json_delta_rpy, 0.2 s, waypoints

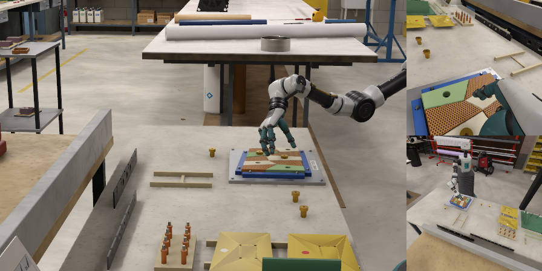R 724 -268 852, -2 47 -88, 100 6 0, 96, tips 15 -12 123, 23 101 126, 6 106 126, -9 40 66, -21 39 60. Base. Camera 2216 1224 1473, -59 -76 -27, -79 61 1

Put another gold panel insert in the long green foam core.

{"arm": {"position": {"x": 20.2, "y": 2.1, "z": -1.4}, "rotation": {"roll": -16.1, "pitch": -0.9, "yaw": -1.7}, "grip": 0.77, "thumb": {"thumb_x": 0.0, "thumb_y": 17.7, "thumb_z": 1.9}, "index": {"index_x": 1.0, "index_y": -8.8, "index_z": -0.1}, "middle": {"middle_x": 0.0, "middle_y": -11.9, "middle_z": 0.0}, "ring": {"ring_x": 0.0, "ring_y": 0.1, "ring_z": 0.0}, "little": {"little_x": -0.2, "little_y": 0.4, "little_z": -0.3}}, "base": {"forward": 0.1, "left": 0.2, "turn_left": 0.0}}
